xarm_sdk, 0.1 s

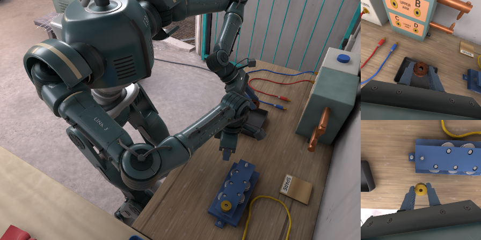R 443 1 74, 0 0 -100, 28 -96 0, 28. L 440 234 110, 69 14 -71, 19 -98 -1, 35. Base. Camera 596 -517 768, -37 59 -72, 86 52 -2
right.set_servo_cartesian([442.6, 1.1, 74.3, -179.8, -0.2, 16.3])
right.set_gripper_position(219)
left.set_servo_cartesian([439.5, 233.8, 109.8, -178.9, -44.9, 10.1])
left.set_gripper_position(273)
base.move(0.0, 0.0, 0.0)

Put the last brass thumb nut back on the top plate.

right.set_servo_cartesian([483.4, 1.6, 87.4, -179.8, 0.0, 16.3])
right.set_gripper_position(5)
left.set_servo_cartesian([439.4, 233.8, 110.1, -178.9, -44.9, 10.1])
left.set_gripper_position(0)
base.move(-0.1, 0.0, 0.0)
